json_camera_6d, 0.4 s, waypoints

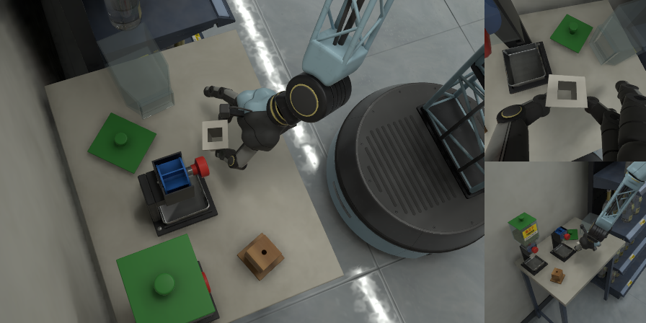R -38 -46 1063, -59 24 77, -2 -96 28, 28, tips 0 -27 175, 30 99 175, 0 25 177, -30 94 177. Camera 1075, 8 -32 -94
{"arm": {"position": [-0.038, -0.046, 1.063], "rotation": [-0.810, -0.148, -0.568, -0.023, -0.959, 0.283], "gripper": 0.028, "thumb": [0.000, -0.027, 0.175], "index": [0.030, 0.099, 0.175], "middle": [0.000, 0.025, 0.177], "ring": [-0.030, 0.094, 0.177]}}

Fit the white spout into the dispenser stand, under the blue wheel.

{"arm": {"position": [-0.058, 0.024, 1.013], "rotation": [-0.586, 0.072, -0.807, -0.405, -0.889, 0.215], "gripper": 0.013, "thumb": [0.000, 0.003, 0.162], "index": [0.030, 0.099, 0.175], "middle": [0.000, -0.020, 0.153], "ring": [-0.030, 0.095, 0.177]}}
